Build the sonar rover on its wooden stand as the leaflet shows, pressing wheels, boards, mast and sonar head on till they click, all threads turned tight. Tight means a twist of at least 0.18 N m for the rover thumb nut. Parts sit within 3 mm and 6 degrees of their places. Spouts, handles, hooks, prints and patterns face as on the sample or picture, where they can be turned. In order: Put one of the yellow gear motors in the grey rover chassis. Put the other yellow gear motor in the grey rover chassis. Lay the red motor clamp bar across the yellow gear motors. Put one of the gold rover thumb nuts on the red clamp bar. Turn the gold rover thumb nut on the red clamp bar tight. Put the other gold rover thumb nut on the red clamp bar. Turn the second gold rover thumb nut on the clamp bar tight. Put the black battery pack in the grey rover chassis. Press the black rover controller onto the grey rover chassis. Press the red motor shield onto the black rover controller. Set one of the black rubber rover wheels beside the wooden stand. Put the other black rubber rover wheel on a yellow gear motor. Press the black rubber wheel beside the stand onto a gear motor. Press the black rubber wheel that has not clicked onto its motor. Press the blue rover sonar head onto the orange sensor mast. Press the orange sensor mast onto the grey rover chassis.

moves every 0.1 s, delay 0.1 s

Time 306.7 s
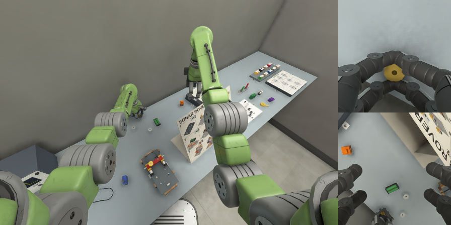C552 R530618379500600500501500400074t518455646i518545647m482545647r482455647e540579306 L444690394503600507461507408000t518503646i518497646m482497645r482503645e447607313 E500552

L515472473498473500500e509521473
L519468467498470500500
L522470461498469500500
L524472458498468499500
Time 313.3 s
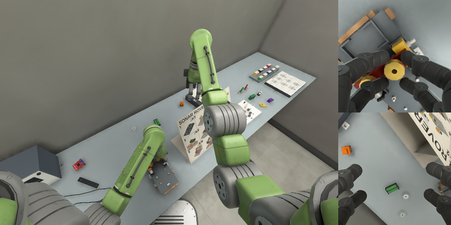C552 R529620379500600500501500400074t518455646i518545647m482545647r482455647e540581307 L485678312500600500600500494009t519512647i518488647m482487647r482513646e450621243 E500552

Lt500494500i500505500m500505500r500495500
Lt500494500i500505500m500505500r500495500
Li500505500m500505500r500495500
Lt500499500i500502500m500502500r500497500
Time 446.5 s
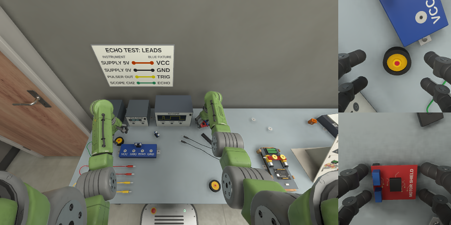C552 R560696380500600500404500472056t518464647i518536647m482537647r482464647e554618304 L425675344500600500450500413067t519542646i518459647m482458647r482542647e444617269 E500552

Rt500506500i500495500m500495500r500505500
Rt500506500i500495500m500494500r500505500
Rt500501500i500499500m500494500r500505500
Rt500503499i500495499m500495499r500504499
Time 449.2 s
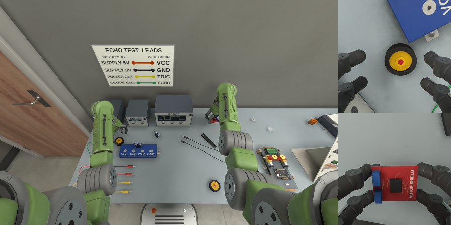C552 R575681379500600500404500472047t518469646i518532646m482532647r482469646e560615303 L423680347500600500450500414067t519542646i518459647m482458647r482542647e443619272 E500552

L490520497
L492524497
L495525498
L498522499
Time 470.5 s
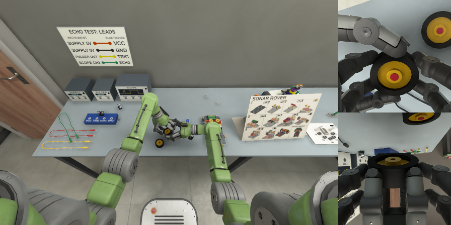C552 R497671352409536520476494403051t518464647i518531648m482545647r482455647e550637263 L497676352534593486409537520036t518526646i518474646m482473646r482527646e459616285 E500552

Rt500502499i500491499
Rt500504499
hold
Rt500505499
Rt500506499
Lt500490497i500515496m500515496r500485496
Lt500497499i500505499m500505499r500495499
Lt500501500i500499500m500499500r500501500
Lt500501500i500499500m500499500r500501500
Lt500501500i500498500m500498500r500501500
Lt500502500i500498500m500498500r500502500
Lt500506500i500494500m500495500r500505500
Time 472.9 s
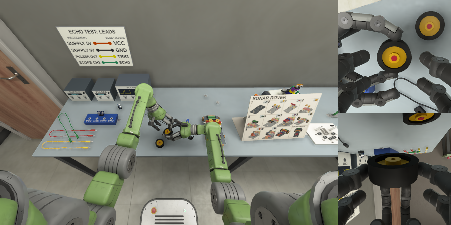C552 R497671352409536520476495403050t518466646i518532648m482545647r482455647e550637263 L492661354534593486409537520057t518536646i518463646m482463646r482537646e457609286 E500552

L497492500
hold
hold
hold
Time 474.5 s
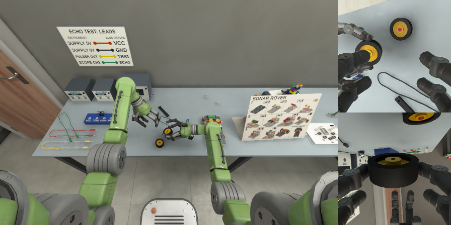C552 R497671352409536520476495403050t518466646i518532648m482545647r482455647e550637263 L473655354535593486409537520057t518536646i518463646m482463646r482537646e451605286 E500552

hold
hold
R507491501 L505507495499494503500t500503500i500497500m500497500r500503500
R515483504500499498500 L509515492498487507500t500507500i500494500m500494500r500506500
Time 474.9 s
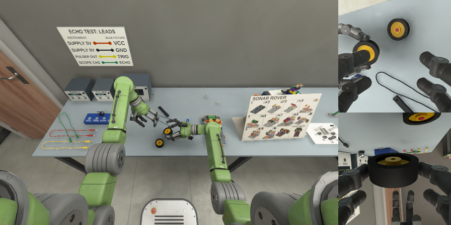C552 R497671352409536520476494403050t518466646i518532648m482545647r482455647e550636263 L472655354534593486409536519057t518536646i518463646m482463646r482537646e451606285 E500552

R528475508500498488500 L515523488496477512500i500494500
R538474512500497477500 L518526486496469515500
R544481516499496466500 L519527486497464516500
R545492518498494459500 L518526487499462516500e512513482
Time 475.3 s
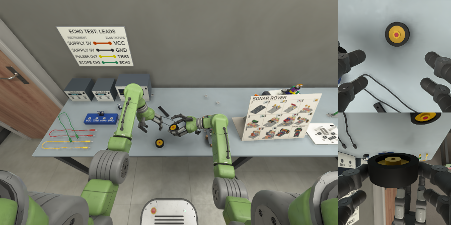C552 R510662356418555518478499402050t518466646i518532648m482545647r482455647e552631270 L478665350521597491403520484069t518543646i518458646m482458646r482542646e456611278 E500552

R544499520497493456500 L517527487501463515500e511513483
R542504521496492455500 L516528487502465513500e510511485
R538508521495491456500 L514523488502473510500e508508489
R534511520495491460500 L511518490502482506500
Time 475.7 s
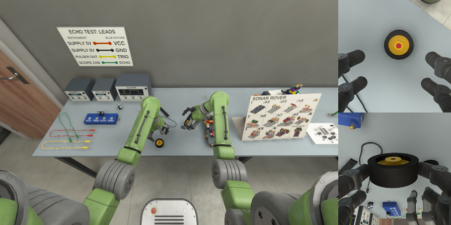C552 R529664364462592508490505401050t518466646i518532648m482545647r482455647e549622286 L485676345504600498422502438070t518543646i518457646m482457646r482543646e460615272 E500552

R527510516495493469500 L506510494502491503500
R520507511497495479500
R511504505499498489500
R504501501
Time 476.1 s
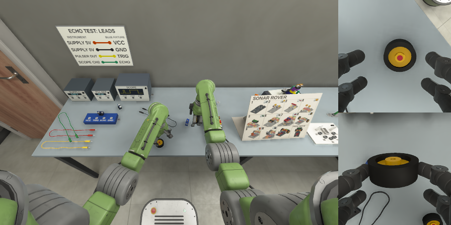C552 R540667370497600500500500400050t518466646i518532648m482545647r482455647e546618293 L487679343499600500429500429070t518543646i518457646m482457646r482543646e460615270 E500552

hold
hold
R499499499
hold
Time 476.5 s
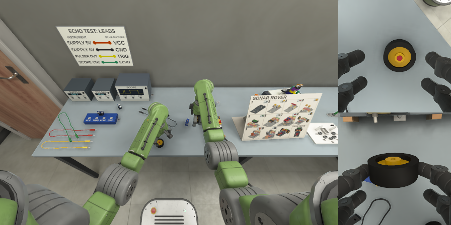C552 R541668370501600500500500400050t518466646i518532648m482545647r482455647e546618294 L487679343500600500429500429070t518543646i518457646m482457646r482543646e460615270 E500552

hold
R499499499
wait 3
Re500494501 L497506498e499497501
L494514498e498500500
Re500496501 L493521497e498507500
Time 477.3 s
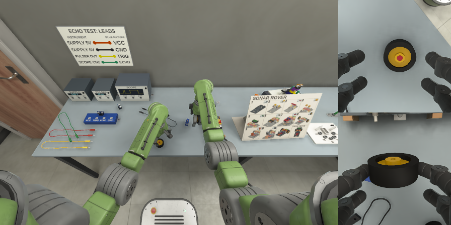C552 R541668370500600500500500400050t518466646i518532648m482545647r482455647e545618294 L486680343500600500429500430070t518543646i518457646m482457646r482543646e460616270 E500552

L495525497
L498524499500500500500
L499522499
L500516499
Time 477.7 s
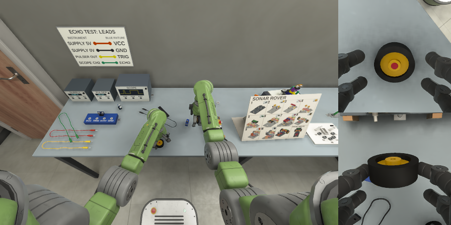C552 R541669370501600500500500400050t518466646i518532648m482545647r482455647e546618294 L485691343500600500429500429070t518543646i518457646m482457646r482543646e460619270 E500552

L500511498
L500505499
hold
hold
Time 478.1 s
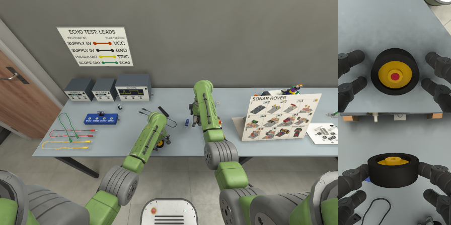C552 R541669370501600500500500400050t518466646i518532648m482545647r482455647e546618294 L484696343500600500429500429070t518543646i518457646m482457646r482543646e460621270 E500552

hold
Lt500497500i500503500m500503500r500497500
Lt500495500i500505500m500505500r500495500
Lt500495500m500505500r500495500
L500499499t500495500i500505500m500505500r500495500
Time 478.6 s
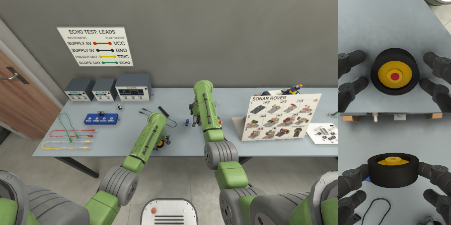C552 R541669370501600500500500400050t518466646i518532648m482545647r482455647e546618294 L484696343500600500429500429063t518539646i518460646m482461646r482539646e460621270 E500552

Lt500495500i500505500m500505500r500495500
Lt500495500i500505500m500505500r500495500
Lt500496500i500505500m500505500r500495500
Lt500496500i500505500m500505500r500495500
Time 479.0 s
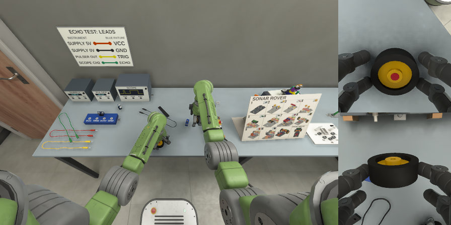C552 R541669370501600500500500400050t518466646i518532648m482545647r482455647e546618294 L484696343500600500429500429052t518533646i518465646m482466646r482533647e460621270 E500552

Lt500496500i500505500m500505500r500495500
Lt500496500i500505500m500505500r500495500
Lt500496500i500505500m500505500r500495500
Lt500496500i500505500m500499500r500501500
Lt500499500i500501500m500502500r500498500
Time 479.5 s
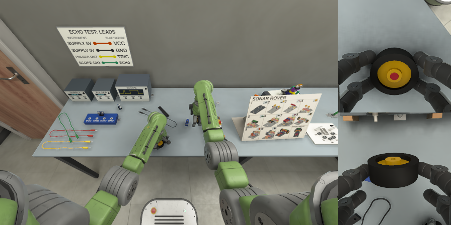C552 R541669370501600500500500400050t518466646i518532648m482545647r482455647e546618294 L484696343500600500429500429040t518528646i518472646m482471647r482529647e460621270 E500552

Lt500495499i500508498m500510498r500490498
Lt500490497i500516496m500519495r500481495
Lt500486496i500520494m500522493r500478493
Lt500487496
Lm500520494
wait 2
R508499503 L500492499
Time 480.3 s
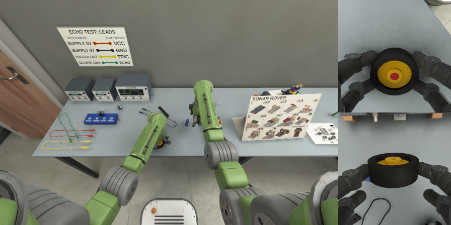C552 R541669370501600500500500400050t518466646i518532648m482545647r482455647e546618294 L484696343500600500429500429037t519527646i518473646m482472646r482528646e460621270 E500552

R517499507 L500484499
R529499512 L500475499
R535499514 L500471499
R532498513 L500472499
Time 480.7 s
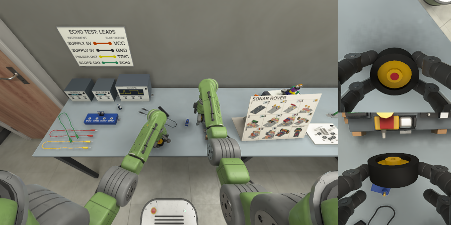C552 R551669375500600500500500400050t518466646i518532648m482545647r482455647e550616298 L484687343500600500429500430037t519527646i518473646m482472646r482528646e460618270 E500552

R523499509 L500478499
R511499504 L500488499
hold
L499499499
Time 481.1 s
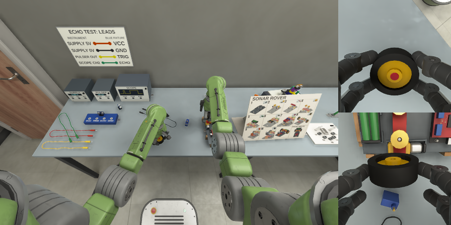C552 R557669378500600500500500400050t518466646i518532648m482545647r482455647e552614301 L484681343500600500429500429037t519527646i518473646m482472646r482528646e459616269 E500552

hold
hold
hold
R494502498
R486506498
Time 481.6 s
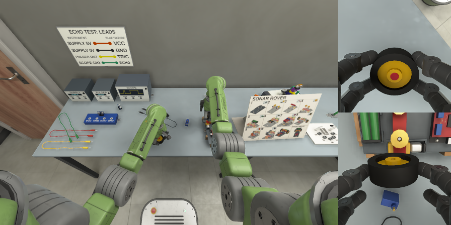C552 R557669378501600500500500400050t518466646i518532648m482545647r482455647e552614300 L484681343500600500429500429037t519527646i518473646m482472646r482528646e459616270 E500552

R479513498 L499499499500500499500
R477519498500499499500
R484525497
R493527498
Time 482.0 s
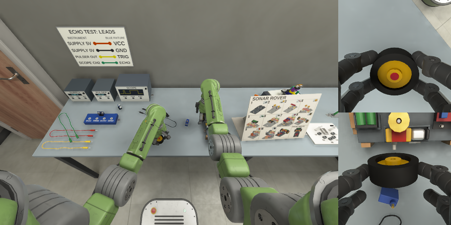C552 R549675377501600500501500400050t518466646i518532648m482545647r482455647e548617300 L484681343500600500429500429037t519527646i518473646m482472646r482528646e459616270 E500552

R500525499
R502521499
R503515498
R503509498
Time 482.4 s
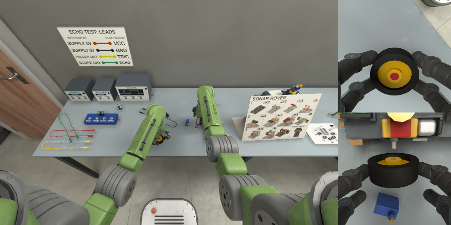C552 R549686377501600500501500400050t518466646i518532648m482545647r482455647e548620300 L484681343500600500429500429037t519527646i518473646m482472646r482528646e459616269 E500552

R502503499 L500499498
hold
hold
hold
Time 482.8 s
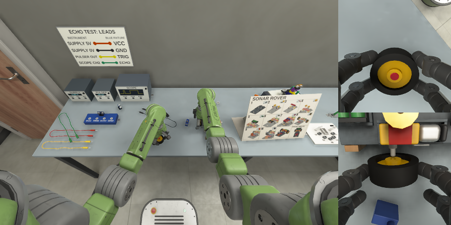C552 R550687377501600500501500400050t518466646i518532648m482545647r482455647e549620300 L485681343500600500429500429037t519527646i518473646m482472646r482528646e459616269 E500552

hold
hold
R500498499
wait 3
R501499499500500501500
R502499499
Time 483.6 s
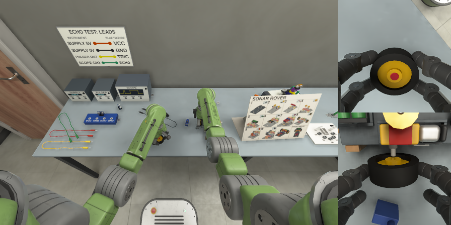C552 R550687377501600500501500400050t518466646i518532648m482545647r482455647e549620300 L485681343500600500429500429037t519527646i518473646m482472646r482528646e459616269 E500552

R504499499500501501500
R504499499
R504499499 Li501518495m501519495r501480494
R504499499
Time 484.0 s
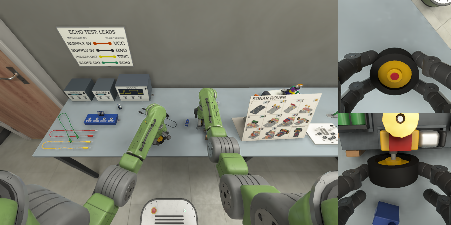C552 R551687377500600500500500400050t518466646i518532648m482545647r482455647e550620300 L485681343500600500429500429037t519527646i518473646m482472646r482528646e459616269 E500552

R505498499
R504498499 Li501518495m501519495r501480494
R503499499 Li501518495m501519495r501480494
Li501518495m501519495r501480494
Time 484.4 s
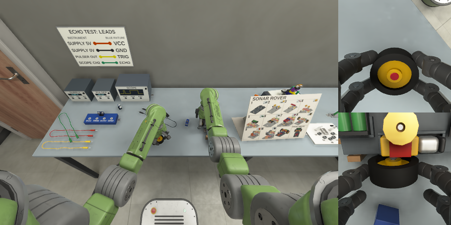C552 R553687377500600500500500400050t518466646i518532648m482545647r482455647e551620300 L485681343500600500429500429037t519527646i518473646m482472646r482528646e459616269 E500552

Li501518495m501519495r501480494
Li501518495m501519495r501480494
Rt500499501i500493499 Li501518494m501519494r501480493
Rt500499500i500498500 Li501518494m501519494r501480493
Ri500501500 Li501518495m501519495r501480494
Rt500500499i500502500m500502500r500498500 Li501518494m501519494r501480494
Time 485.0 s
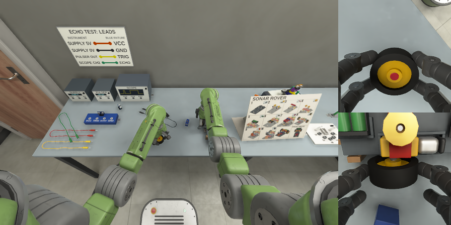C552 R553687377500600500500500400052t518465646i518532648m482545647r482455647e551620300 L485681343500600500429500429037t519526646i518473646m482472646r482527646e459616270 E500552

R499499499 Li501518494m501519494r501480494
R494499498t500499500i500501500m500501500r500499500 Li501518494m501519494r501480494
R489499498m500498500r500502500 Li501518494m501519494r501480494
R489499499m500496500r500504500 Li501518494m501519494r501480494
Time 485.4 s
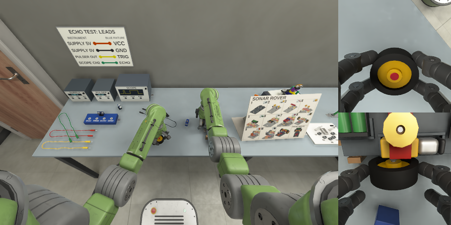C552 R552687377500600500500500400054t518464646i518534648m482546647r482454647e550620300 L485681343500600500429500429037t519526646i518473646m482472646r482527646e459616269 E500552

R491499499t500497500i500504499m500495500r500505500 Li501518494m501519494r501480494
Ri500506499m500495500r500505500 Li502518494m502519494r502480494
Rt500497501i500505499r500504500 Li502518494m502519494r502480494
Li502518494m502519494r502480494
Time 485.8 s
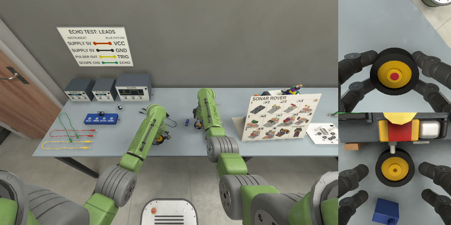C552 R549687377500600500500500400061t518462646i518538647m482541647r482459647e549620300 L485681343500600500429500429037t519527646i518473646m482472646r482527646e459616269 E500552

Li502518494m502519494r502480494
Li502518494m502519494r502480494
Li502518494m502519494r502480494
Rt500510500i500491500m500491500r500509500 Li502518494m502519494r502480494
Rt500515500i500486500m500486500r500514500 Li502518494m502519494r502480494
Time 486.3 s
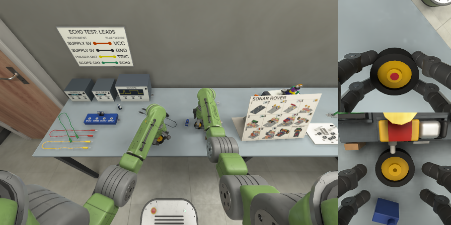C552 R549687377500600500500500400063t518461647i518540647m482539647r482461647e549620300 L485681343500600500429500429037t519527646i518473646m482472646r482527646e459616269 E500552

Ri500486500m500487500r500514500 Li502518494m502519494r502480494
Li502518494m502519494r502480494
Rm500496500 Li502518494m502519494r502480494
Li502518494m502519494r502480494
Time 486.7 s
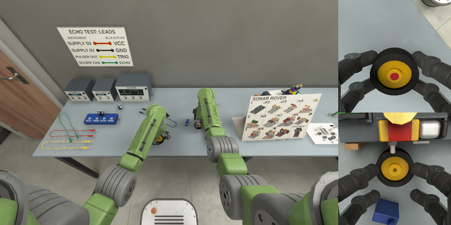C552 R549687377500600500500500400035t518475647i518525647m482526647r482475647e549620300 L485681343500600500429500429037t519527646i518473646m482472646r482527646e459616269 E500552

Li502518494m502519494r502480494
Li502518494m502519494r502480494
Li502518494m502519494r502480494
Li502518494m502519494r502480494
Li502518494m502519494r502480494
Li502518494m502519494r502480494
Li502518494m502519494r502480494
R500499499 Li502518494m502519494r502480494
R503499499 Li502518494m502519494r502480494
R506500500 Lt499488496i502518494m502519494r502480494
R507501500 Li502518494m502519494r502480494
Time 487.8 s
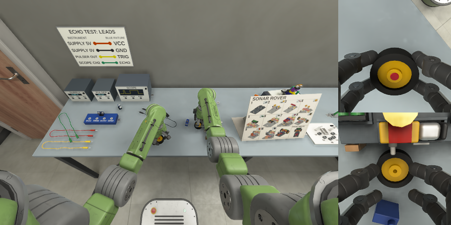C552 R550687377500600500500500400033t518475647i518525647m482525647r482476647e550620300 L485681343500600500429500429037t519526646i518473646m482472646r482527646e459616269 E500552

R508501500 Li502518494m502519494r502480494
R508502499 Li502518494m502519494r502480494
R508502498 Li502518494m502519494r502480494
R508502498 Li502518494m502519494r502480494
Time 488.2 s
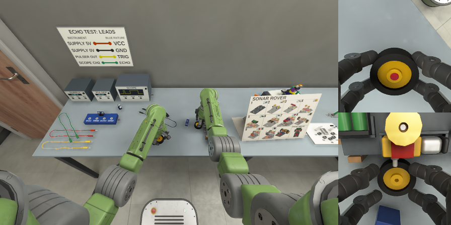C552 R554688378500600500500500400033t518475647i518525647m482525647r482476647e551620300 L485681343500600500429500429037t519527646i518473646m482472646r482527646e459616269 E500552

R507501499 Li502518494m502519494r502480494
R505500499 Li502518494m502519494r502480494
Li502518494m502519494r502480494
Ri500500499 Li502518494m502519494r502480494
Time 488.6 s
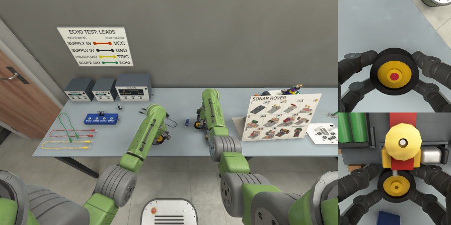C552 R555689378500600500500500400033t518475647i518525647m482525647r482476647e552620300 L485681343500600500429500429037t519527646i518473646m482472646r482527646e459616269 E500552

Li502518494m502519494r502480494
R500499499i500499499 Li502518494m502519494r502480494
R496498499 Li502518494m502519494r502480494
R491496499 Li502518494m502519494r502480494
R488496498500499500500 Li502518494m502519494r502480494
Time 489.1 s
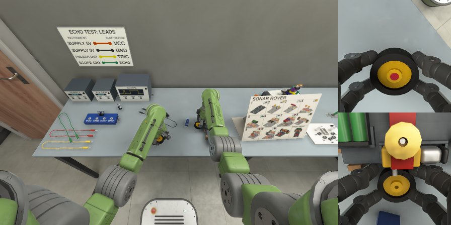C552 R554688378500600500500500400033t518475647i518524646m482525647r482476647e551620300 L485681343500600500429500429037t519527646i518473646m482472646r482527646e459616269 E500552

R487496498i500500501 Li502518494m502519494r502480494
R488496499 Li502518494m502519494r502480494
R491496500 Li502518494m502519494r502480494
R495498499 Li502518494m502519494r502480494
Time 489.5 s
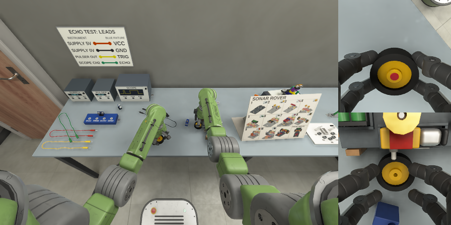C552 R550687378500600500501500400033t518475647i518524647m482525647r482476647e549619300 L485681343500600500429500429037t519527646i518473646m482472646r482527646e459616269 E500552

Li502518494m502519494r502480494
Li502518494m502519494r502480494
Li502518494m502519494r502480494
Li502518494m502519494r502480494
R502499499 Li502518494m502519494r502480494
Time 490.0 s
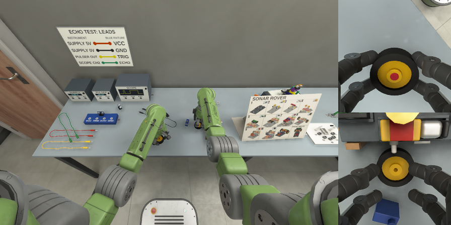C552 R549687377500600500501500400033t518475647i518524647m482525647r482476647e549619300 L485681343500600500429500429037t519527646i518473646m482472646r482527646e459616269 E500552

R505500499 Li502518494m502519494r502480494
R507501499 Li502518494m502519494r502480494
R507501499 Li502518494m502519494r502480494
R507501499 Li502518494m502519494r502480494
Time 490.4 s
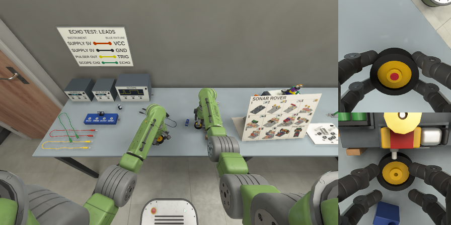C552 R551688378500600500501500400033t518475647i518524647m482525647r482476647e550619300 L485681343500600500429500429037t519527646i518473646m482472646r482527646e459616269 E500552

R507501499 Li502518494m502519494r502480494
R507501499 Li502518494m502519494r502480494
R507501498 Li502518494m502519494r502480494
R507501498 Li502518494m502519494r502480494
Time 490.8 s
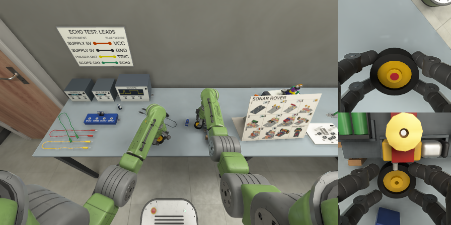C552 R554688378500600500501500400033t518475647i518524647m482525647r482476647e551619300 L485681343500600500429500429037t519527646i518473646m482472646r482527646e459616269 E500552

R507501499 Li502518494m502519494r502480494
Li502518494m502519494r502480494
Li502518494m502519494r502480494
R503500498500500499500i500500499 Li502518494m502519494r502480494
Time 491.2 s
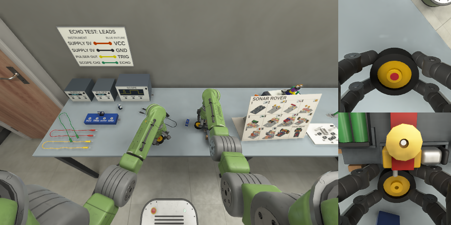C552 R556689378500600500501500400033t518475647i518525647m482525647r482476647e552619301 L485681343500600500429500429037t519527646i518473646m482472646r482527646e460616270 E500552

Li502518494m502519494r502480494
R502499499 Li502518494m502519494r502480494
R498498499t501501499 Li502518494m502519494r502480494
R492496499i500501500 Li502518494m502519494r502480494
R488495498i500500501 Li502518494m502519494r502480494
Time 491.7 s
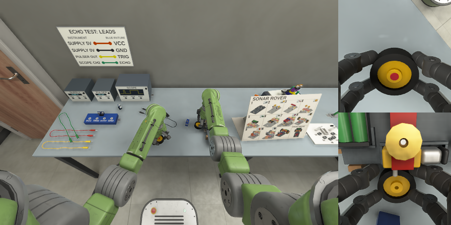C552 R555689378500600500500500400033t518476647i518525646m482525647r482476647e552619300 L485681343500600500429500429037t519527646i518473646m482472646r482527646e460616269 E500552

R486495498 Li502518494m502519494r502480494
R487497499t499499501 Li502518494m502519494r502480494
R489496500 Li502518494m502520494r502480494
Li502518494m502520494r502480494
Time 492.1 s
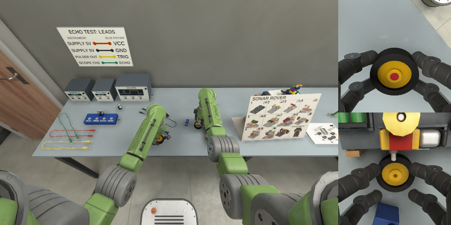C552 R550687378501600500501500400033t519476646i518525647m482525647r482476647e549619300 L485681343500600500429500429037t519527646i518473646m482472646r482527646e459616269 E500552

Li502518494m502519494r502480494
Li502518494m502519494r502480494
Li502518494m502519494r502480494
Li502518494m502520494r502480494
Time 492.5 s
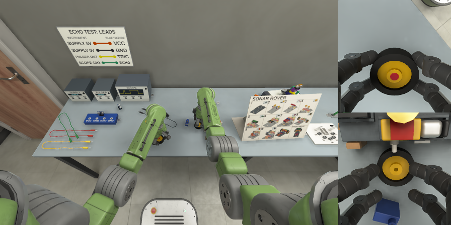C552 R549687378501600500501500400033t518475647i518525647m482525647r482476647e549619300 L485681343500600500429500429037t519527646i518473646m482472646r482527646e459616269 E500552

R502500499 Li502518495m502520494r502480494
R506501499 Li502518495m502519494r502480494
R508501499 Li502518494m503519494r503480494
R508501499 Li503518494m503520494r503480494
